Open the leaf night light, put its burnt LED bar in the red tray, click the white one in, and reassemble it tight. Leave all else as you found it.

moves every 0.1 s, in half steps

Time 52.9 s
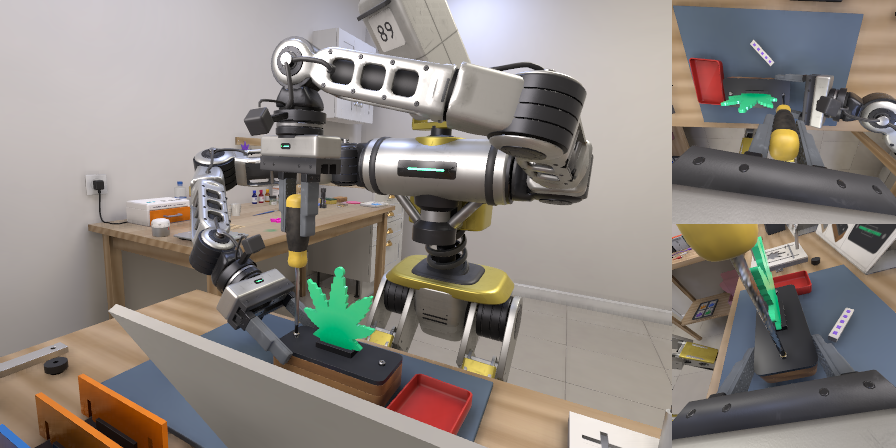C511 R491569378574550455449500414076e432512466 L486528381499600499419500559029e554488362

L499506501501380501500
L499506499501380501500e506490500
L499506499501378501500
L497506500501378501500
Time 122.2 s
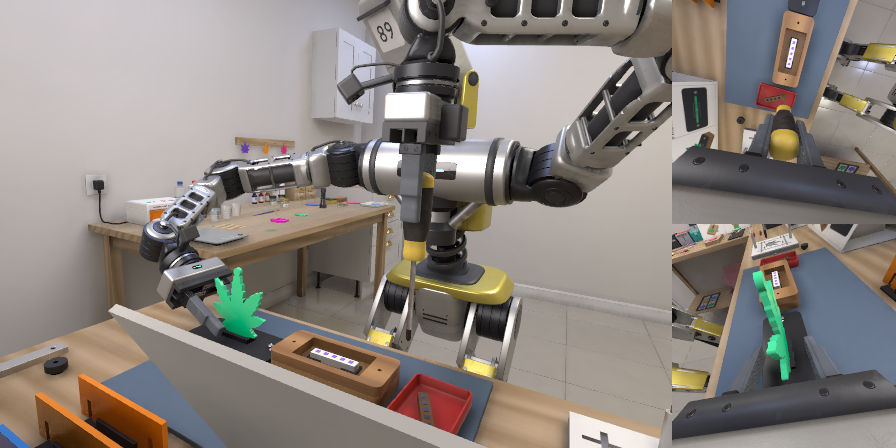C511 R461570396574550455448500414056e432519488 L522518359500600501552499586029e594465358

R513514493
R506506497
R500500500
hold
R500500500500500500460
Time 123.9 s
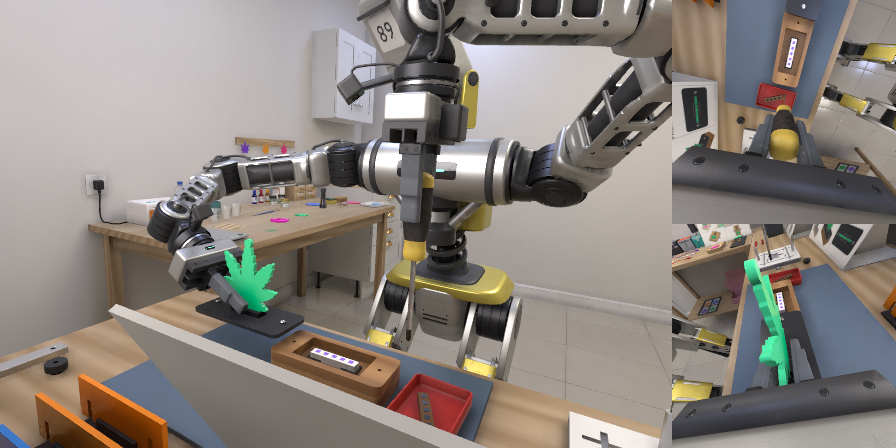C511 R470559390574550455448500414019e431516487 L522518359500600501552499586029e594464359

R581486448e498494448
R588498444499498499500
R587500442
R587500442
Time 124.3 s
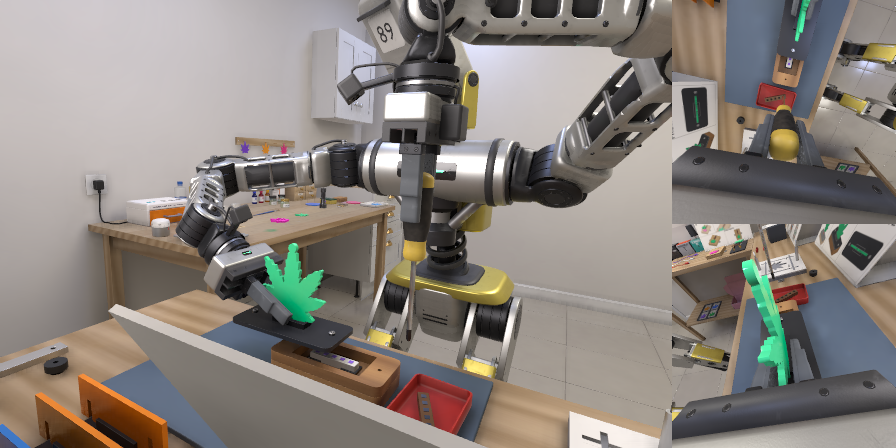C511 R488558378575550456449500414019e432516474 L522518359500600501552499586029e594465359

R584500445
R566510458
R543518472500500500500
R520516488
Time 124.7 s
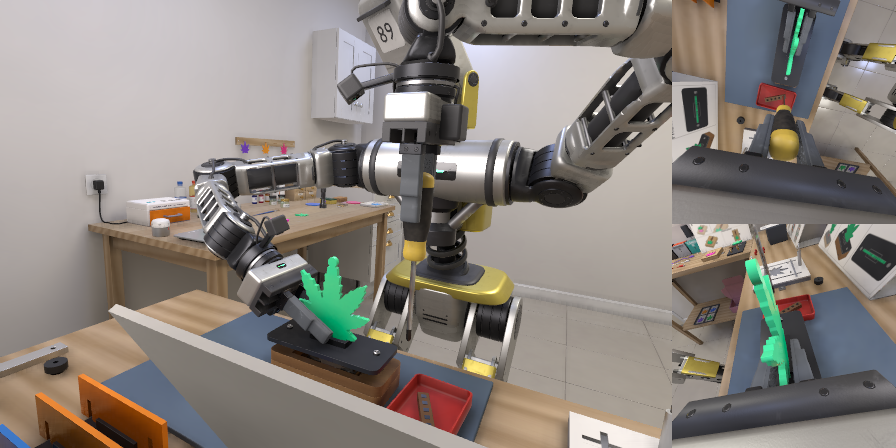C511 R501560370575550456450500414019e434518461 L522518359500600501552499586029e594465359

R506506497
hold
hold
R500506500
R500514500
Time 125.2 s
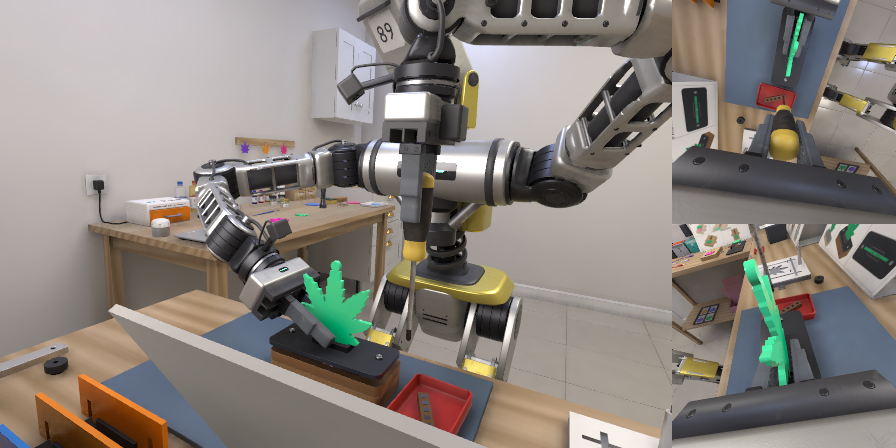C511 R501562370575550456449500414019e435518460 L522518359500600501552499586029e594465359

R500516500
R500512500
hold
hold
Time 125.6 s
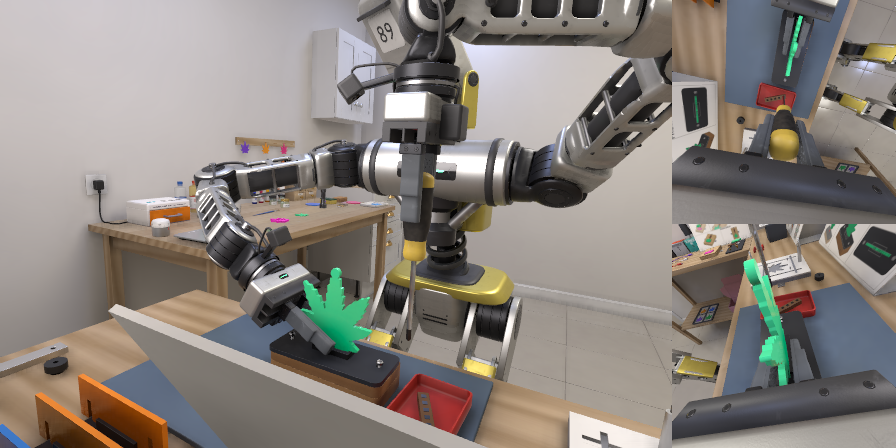C511 R501564370575550456449500414019e435520460 L522518359500600501552499586029e594465359

R499502501500500500540
R499502501500500500540
R500502500500500500540
R500500500500500500537
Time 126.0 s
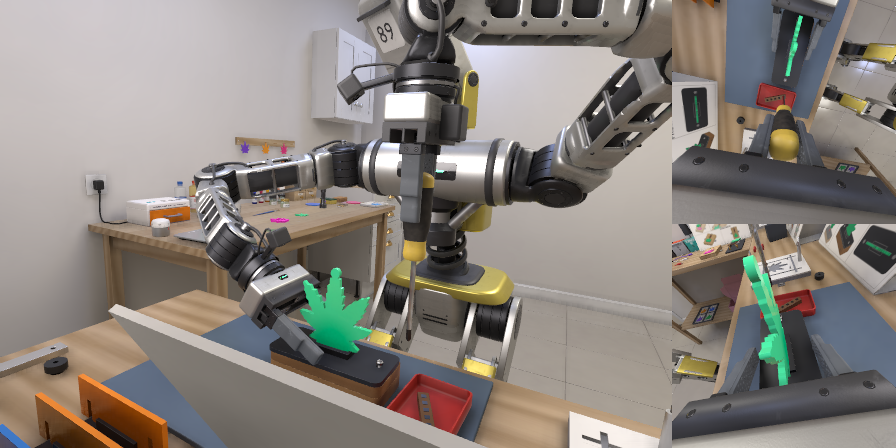C511 R501564370575550456449500414096e435520460 L522518359500600501552499586029e594465359

hold
hold
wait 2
R482500510 L486510509500514500500e484496502
R462500522 L471518516500528500500
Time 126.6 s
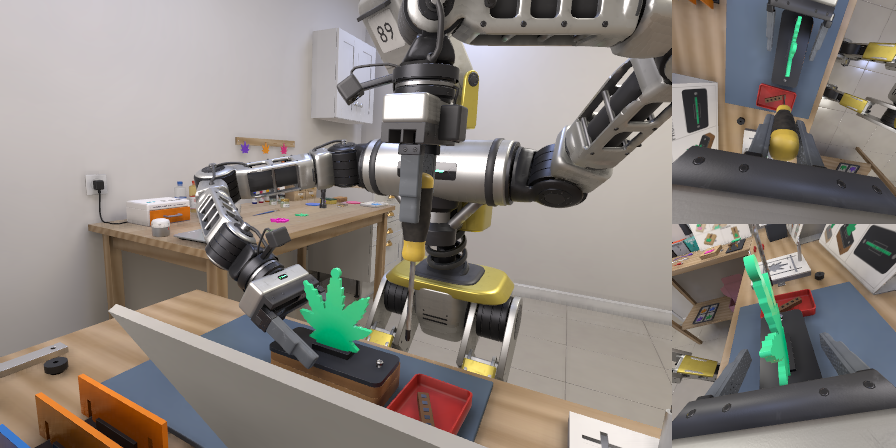C511 R500564371575550456449500414096e435520461 L521518359500600501555499584029e593464359

R454508528500502500500 L466522520500534500500
R459516525 L472518517500532500500
R468520522 L483510509500518500500
R473518516 L492502503
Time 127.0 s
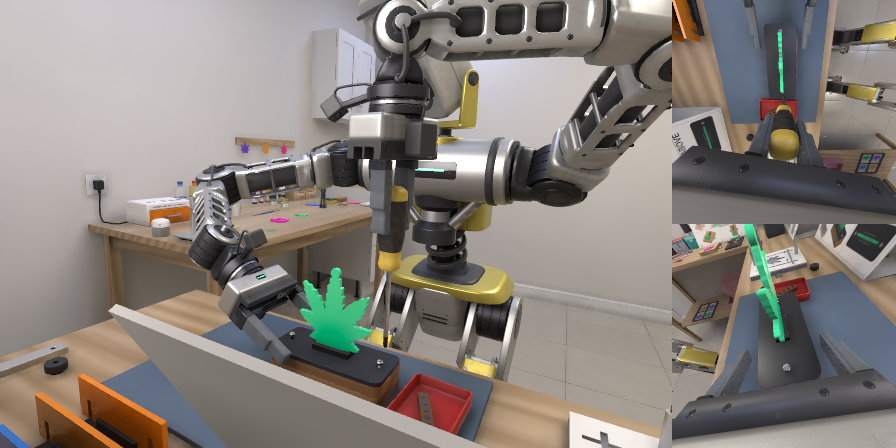C511 R491567376574550455449500414096e433522469 L516522362501600501571499571029e587466358

R486512509
R496504501
R500502500
L501500501500502500500
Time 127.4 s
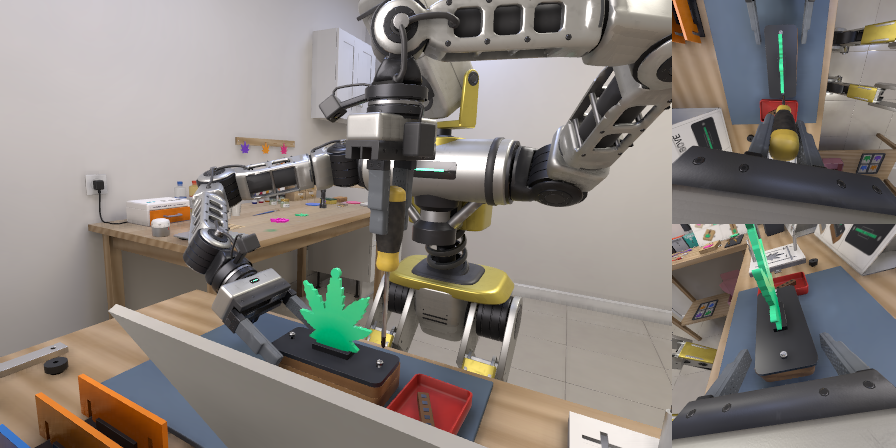C511 R489568377574550455449500414096e433522470 L515522362501600501571499571029e587466358

hold
hold
R500500500500500500460
R500500500500500500460
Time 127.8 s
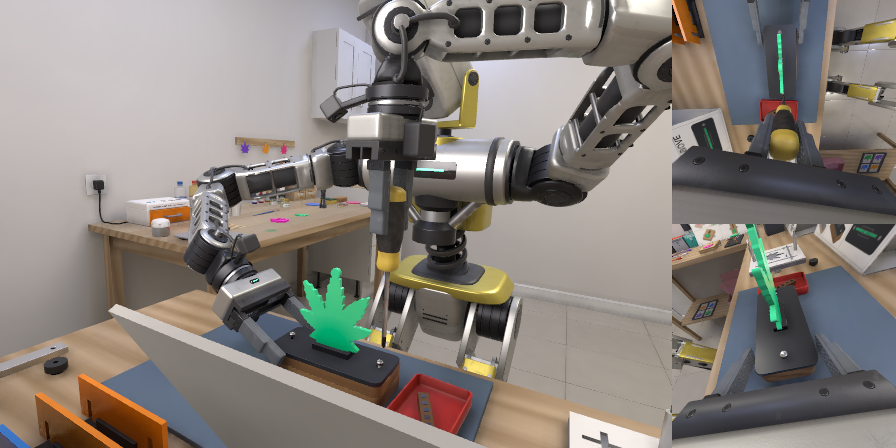C511 R489568378575550456449500414075e433522470 L515522363501600501571499570029e587466358

R500500500500500500460
R499500499500500500490
R499500499500500500490
R500500500500500500490
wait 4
